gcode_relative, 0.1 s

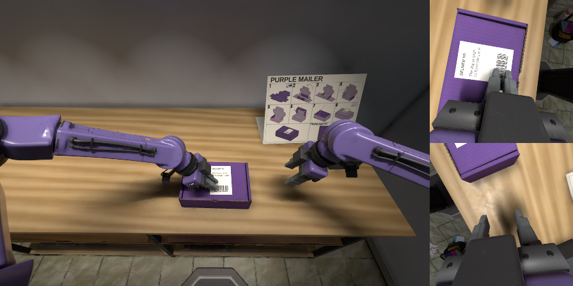R 422 -239 161, 15 25 -96, 97 -23 9, 50. L 415 6 106, -2 -54 -84, -100 3 0, 10. Base. Head 0 50. Camera 128 -1 663, 64 0 -77, 0 -100 0

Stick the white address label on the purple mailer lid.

T2 G91 G1 X2.0 Y20.5 Z7.3 A0.0 B0.0 C0.0 S19.0
